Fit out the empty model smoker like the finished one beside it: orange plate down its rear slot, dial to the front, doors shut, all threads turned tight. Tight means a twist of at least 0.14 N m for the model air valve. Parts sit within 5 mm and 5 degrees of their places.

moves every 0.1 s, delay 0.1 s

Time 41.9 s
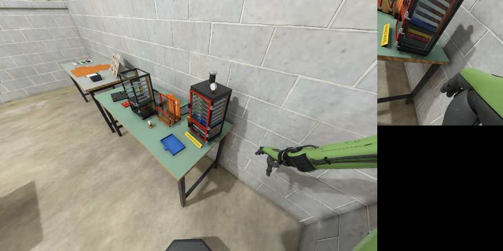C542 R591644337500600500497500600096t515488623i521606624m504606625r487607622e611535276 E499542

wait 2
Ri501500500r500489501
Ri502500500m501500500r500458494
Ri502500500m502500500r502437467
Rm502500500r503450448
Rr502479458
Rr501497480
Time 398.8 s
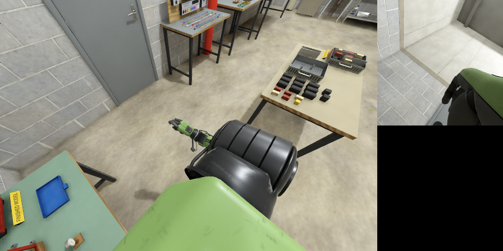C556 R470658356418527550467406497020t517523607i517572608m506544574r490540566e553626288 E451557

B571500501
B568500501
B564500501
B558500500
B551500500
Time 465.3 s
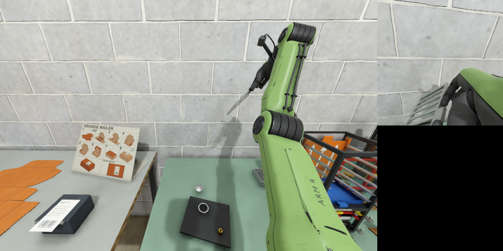C520 R565514395461589522544497590015t518525608i518565608m507544566r490538559e554533327 E472521

B500500476
R501499499 B500500468
B500500462
R501499499 B500500456
R501499499 B500500450
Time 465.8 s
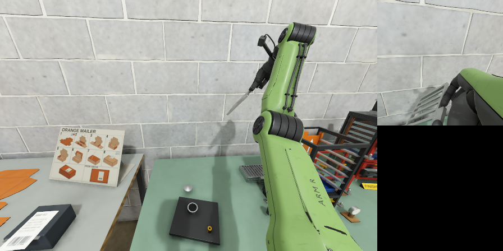C520 R565514395461589522544497590015t518525608i518565608m507544566r490538559e552533328 E472521

B500500444
R501499499 B500500439
B500500434
B500500429
B500500425
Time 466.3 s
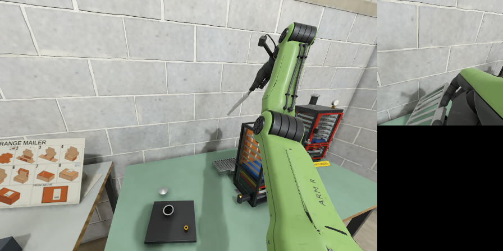C520 R565514395461589522544497590015t518525608i518565608m507544566r490538559e551533328 E472521

R501498499 B500500421
B500500418
B500500415
B500500413
B500500411
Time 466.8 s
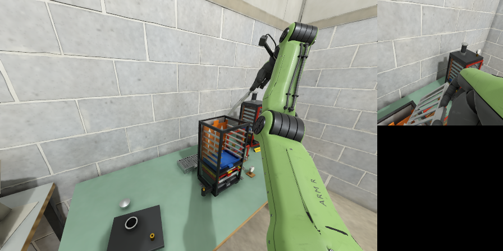C520 R566514395461589522544497590015t518525608i518565608m507544566r490538559e551533328 E472521

B500500410
B500500409
B500500409
B500500410
B500500411
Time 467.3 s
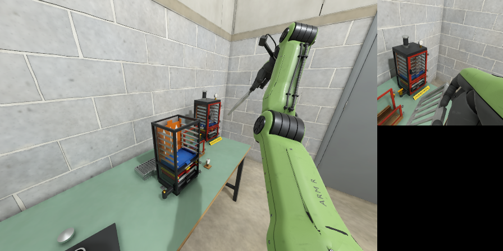C520 R565514395461589522544497590015t518525608i518565608m507544566r490538559e551533328 E472521

B500500413
B500500415
B500500418
B500500421
R499499499 B500500426
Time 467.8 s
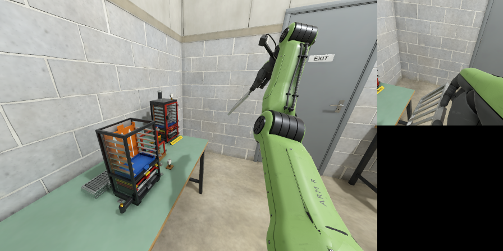C520 R565514395461589522544497590015t518525608i518565608m507544566r490538559e551533328 E472521

B500500430
B500500435
B500500439
R499499500 B500500445
B500500451
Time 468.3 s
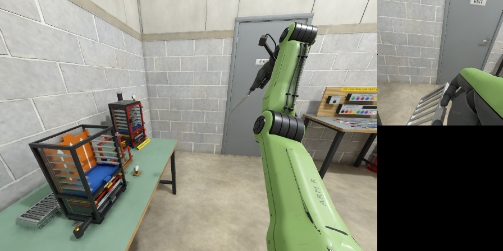C520 R565514395461589522544497590015t518525608i518565608m507544566r490538559e552533328 E472521

R498499500 B500500458
B500500464
B500500471
R499500500 B500500477
B500500484
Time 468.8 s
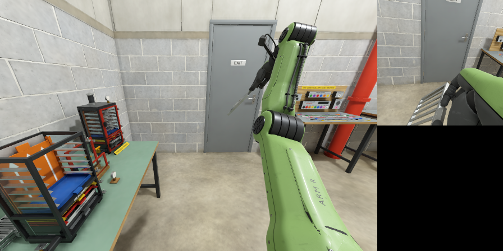C520 R565514395461589523544497590015t518525608i518565608m507544566r490538559e553533327 E472521

R498499500 B500500492
R498499500
hold
hold
hold
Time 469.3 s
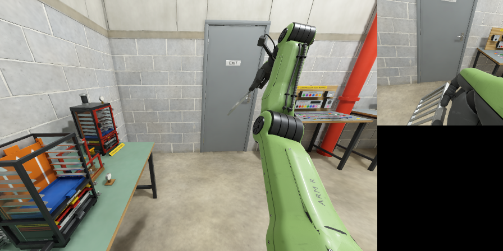C520 R565514395461589522544497590015t518525608i518565608m507544566r490538559e554533327 E472521

hold
B496500500
B485500499
B470500498
B455500497
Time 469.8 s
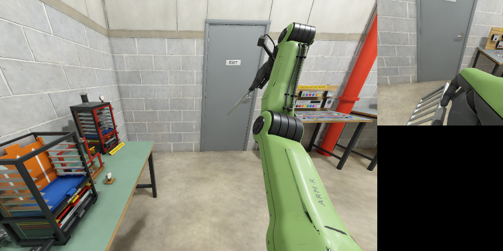C520 R565515395461590522544497590015t518525608i518565608m507544566r490538559e554533327 E472521

B445500496
B441500496
B442500496
B448500497
B459500497
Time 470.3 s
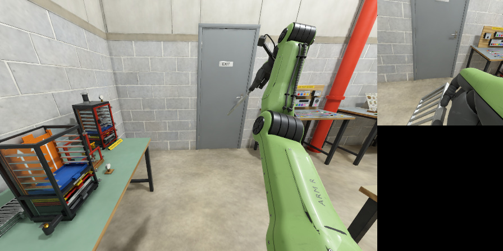C520 R565514395461589523544497590015t518525608i518565608m507544566r490538559e552533330 E472521

B474500498
B490500501
B499500510
B502500524
R497500501 B501500540
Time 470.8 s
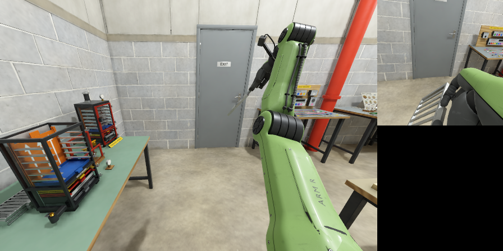C520 R565514396461589522544497590015t518525608i518565608m507544566r490538559e555533326 E472521

B500500553
R497499499 B500500564
B500500572
R498499501 B500500577
B500500578
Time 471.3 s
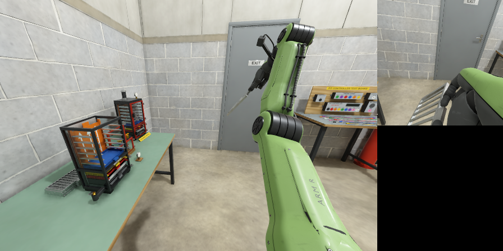C520 R564514396461589522544497590015t518525608i518565608m507544566r490538559e557533326 E472521

R499498499 B500500576
B500500571
R500499499500500500500 B500500563
R501499499 B500500552
B500500539
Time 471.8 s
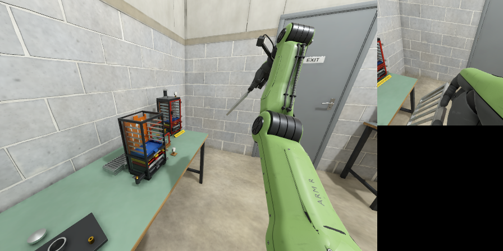C520 R564514396461589522544497590015t518525608i518565608m507544566r490538559e556533326 E472521

R502499499 B500500525
hold
R503499498
hold
hold
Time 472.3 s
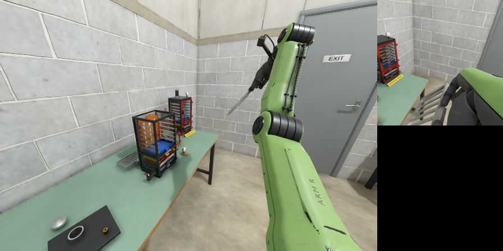C520 R565514395461589522544497590015t518525608i518565608m507544566r490538559e554533327 E472521

R499499500
hold
hold
R498500500
R491503505500500499500
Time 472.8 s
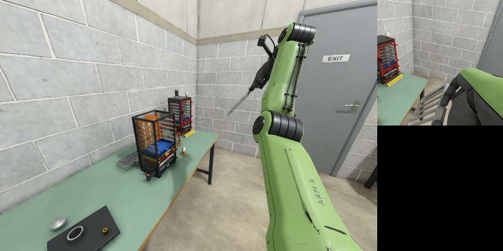C520 R565514395461589522544497590015t518525608i518565608m507544566r490538559e554533327 E472521

R481508511
R469515518500501498500
R461520521500501497500
R457524522500501497500
R456526521500500498500
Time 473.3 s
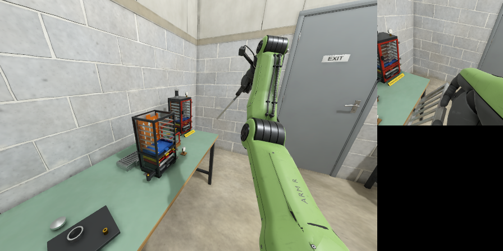C520 R552521403465591523545495589015t518525608i518565608m507544566r490538559e548539331 E472521

R457528519
R458529517500499499500
R458531515
R458533513500499500500
R459534511500499500500
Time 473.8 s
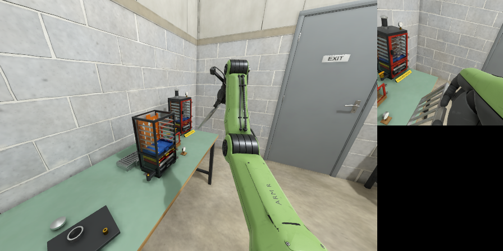C520 R530537412467592522545495589015t518525608i518565608m507544566r490538559e536552335 E472521

R460535509499498500500
R460535507499498501500
R460536505
R461538503499499502500
R462539501499498502500
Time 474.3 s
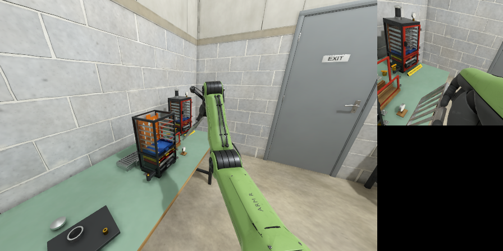C520 R510556415466592520542496590015t518525608i518565608m507544566r490538559e526567336 E472521

R463538499499498503500
R466536497498498503500
R474528497
R482519497499499502500
R490509498
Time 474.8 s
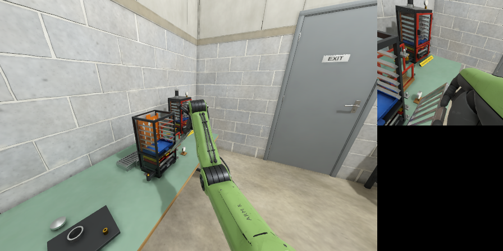C520 R494574414463591517540500592015t518525608i518565608m507544566r490538559e519581333 E472521

R495504499
hold
hold
hold
hold
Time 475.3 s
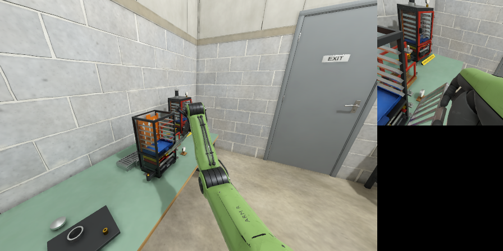C520 R492576414462591516540501592015t518525608i518565608m507544566r490538559e518583332 E472521

hold
R493500503501500502500
R486500507502500503500
R482501510502500504500
R481501510502500504500
R481501509502500505500
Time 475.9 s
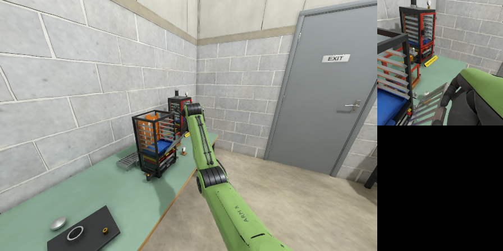C520 R488576417458589518540500592015t518525608i518565608m507544566r490538559e516582332 E472521

R482501508502500505500
R484500507502500504500
R487500506
R492499505501500502500
R496499503
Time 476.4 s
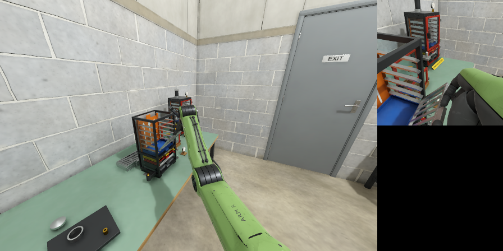C520 R479577421452586520540501592015t518525608i518565608m507544566r490538559e512580332 E472521

R498500502501500501500
R498500502
R498500502501501501500
R498499501501501502500
R497500500501501502500
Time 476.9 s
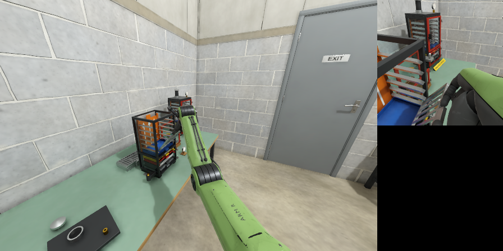C520 R477577422451585521540500592015t518525608i518565608m507544566r490538559e511579332 E472521

R497500500501501502500
R497500500501501502500
R497500500501501502500
R497500500501501502500
R497500500501501502500
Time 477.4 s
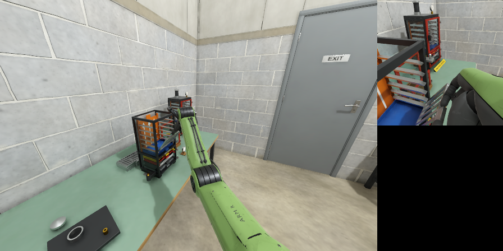C520 R476577423449583523542500591015t518525608i518565608m507544566r490538559e511580332 E472521

R497500499501501502500
R497500499501501502500
R497501499501501503500
R498502499501501502500
R499504499
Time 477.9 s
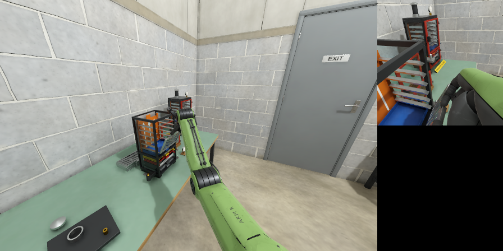C520 R475577423446580526543500590015t518525608i518565608m507544566r490538559e511582331 E472521

R502505498
R506508496499500499500
R510511495498500497500
R512514494498500496500
R513516493498500496500
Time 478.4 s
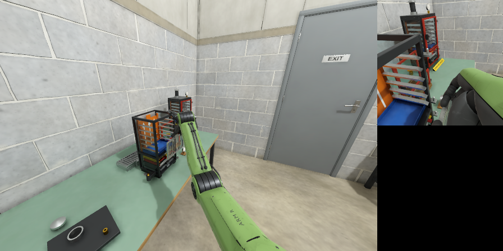C520 R477581421448581525544501590015t518525608i518565608m507544566r490538559e512586330 E472521

R512518494498500496500
R509516495498500497500
R505511497498500498500
R502505498
hold
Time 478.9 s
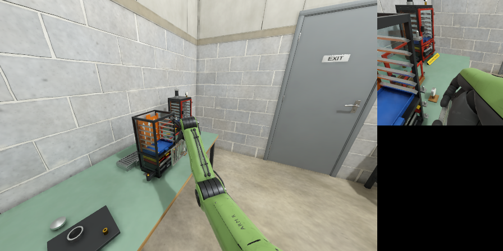C520 R482590419453585523544501590015t518525608i518565608m507544566r490538559e515592329 E472521

hold
hold
R505498497500500498500
R511495494499500497500
R514492493498500496500
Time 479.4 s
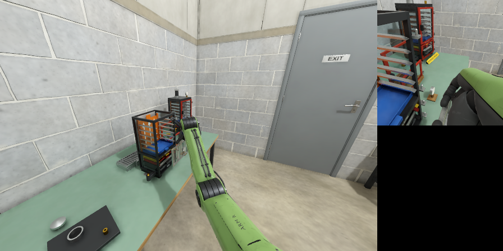C520 R483590418454586522544500590015t518525608i518565608m507544566r490538559e516593329 E472521

R513490493498500496500
R510489494
R507489495499500498500
R505492497
R502496499
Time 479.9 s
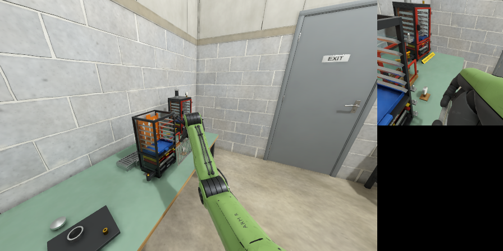C520 R489585415458588520544501590015t518525608i518565608m507544566r490538559e518591330 E472521

R501498500
R500499500
hold
hold
R494493504500499501500
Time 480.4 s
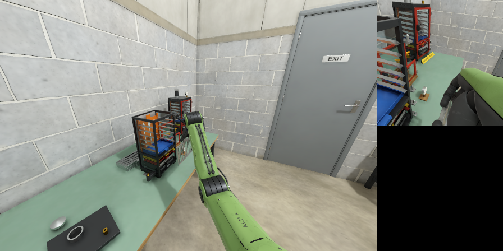C520 R489584415458589520544501590015t518525608i518565608m507544566r490538559e518590330 E472521

R487486508500498502500
R482481510501497502500
R481481510501497502500
R483482509501497502500
R486484506501497502500
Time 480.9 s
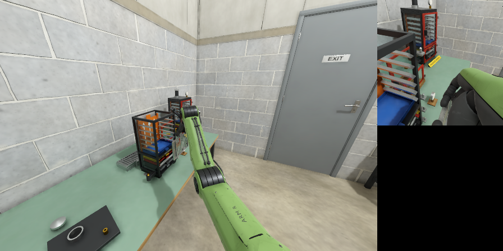C520 R482577419454587518540502591015t518525608i518565608m507544566r490538559e514582332 E472521

R491490503
R496495501
R499498500
R500499500
hold
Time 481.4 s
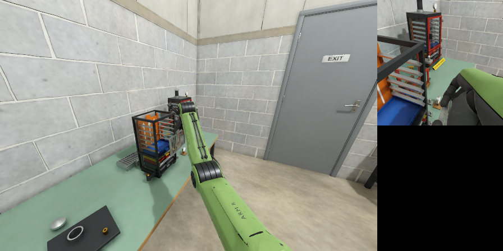C520 R479574421453586518538502592015t518525608i518565608m507544566r490538559e511576332 E472521

hold
R502509505500501500500
R504521511501502500500
R506535516501503501500
R506542518502503501500
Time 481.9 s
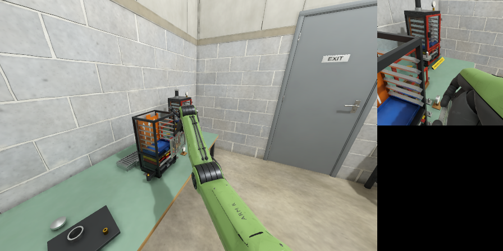C520 R480579424453586519540501592015t518525608i518565608m507544566r490538559e512578332 E472521

R498547513
R488548506501500502500
R478545498500498502500
R474540493500497502500
R478530492
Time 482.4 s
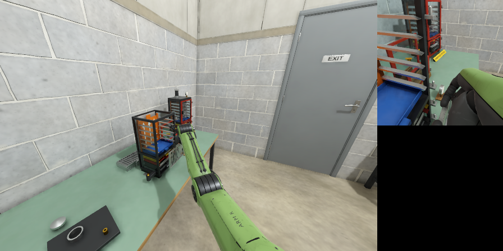C520 R475603428451585521540501592015t518525608i518565608m507544566r490538559e512588330 E472521

R485520493500498501500
R492509496500499501500
R496504498
hold
hold
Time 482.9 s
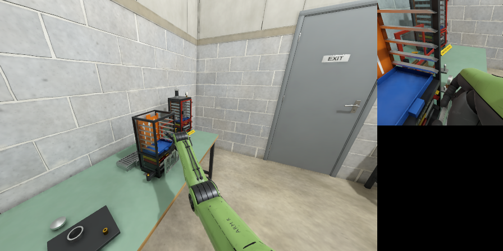C520 R469611425449584519538502592015t518525608i518565608m507544566r490538559e510594327 E472521

hold
R496507501499500500500
R493515503498499500500
R491521504498499501500
R494520503498500501500
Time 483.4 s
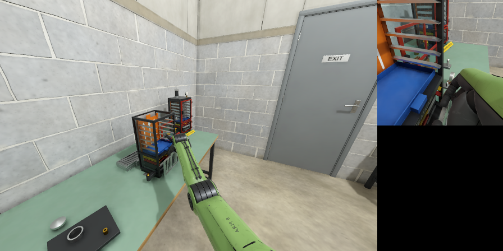C520 R467615426449584517537504593015t518525608i518565608m507544566r490538559e509593327 E472521

R502517499498500499500
R511511496498500497500
R518507492497500495500
R522505490497500494500
R524510489497500494500
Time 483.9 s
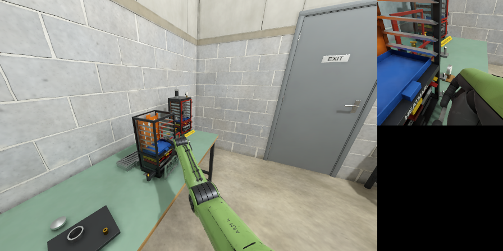C520 R471621425452587514538506592015t518525608i518565608m507544566r490538559e510595327 E472521

R525514488497500493500
R526518488496500493500
R525522489496500493500
R523523490496500494500
R522522490497500494500
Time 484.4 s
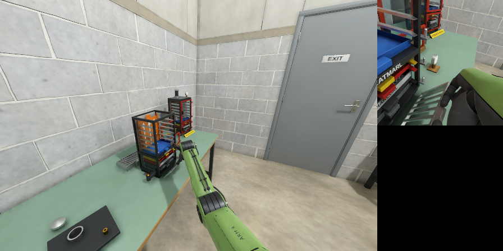C520 R484628419462592510538506592015t518525608i518565608m507544566r490538559e516604324 E472521

R519522491498500495500
R516523493498500496500
R512523495498500497500
R510521495499500498500
R507518496
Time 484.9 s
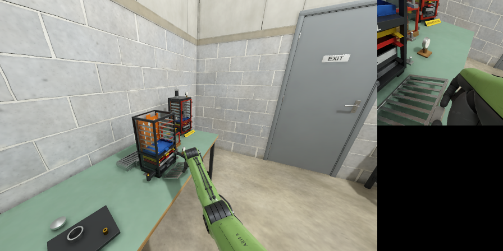C520 R492640415469595506539507592015t518525608i518565608m507544566r490538559e522611321 E472521

R505514498500500499500
R503512499
R503513498
R503513498
R503512498499500499500
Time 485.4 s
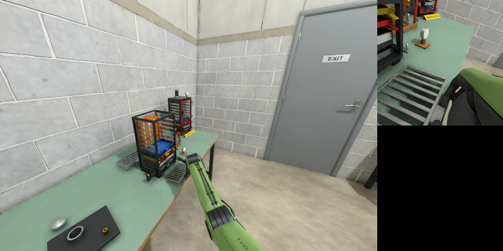C520 R494648414470595506539506592015t518525608i518565608m507544566r490538559e524614319 E472521

R502507499
R501503500500500500500
R500501500
hold
Rt500513494i502487493
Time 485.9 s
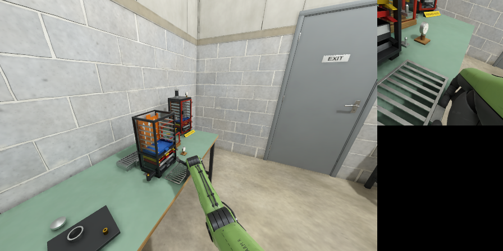C520 R495651413471595506539506592015t518525608i518565608m507544566r490538559e524615318 E472521

Rt500505498i501495498
Rt500499500i500501500
Rt500498500i500502500
Rt500496501i500504500
Rt499493500i499509500m500500502r500501502
Rt497491500i498512499m500500505r500501504
Rt497494499m500500506r500501504
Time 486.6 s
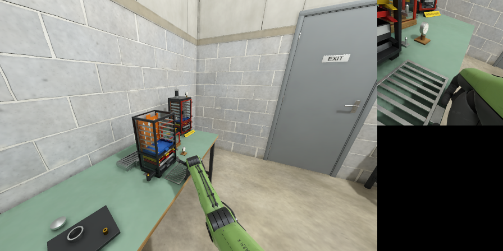C520 R495650413471595506539506592024t518519609i517572608m507544567r490538560e524615318 E472521

Rt498498499m500500505r500502504
Rt500500499i500501500r500502503
Rm500500502
Rr500500501
Rr500500501
hold
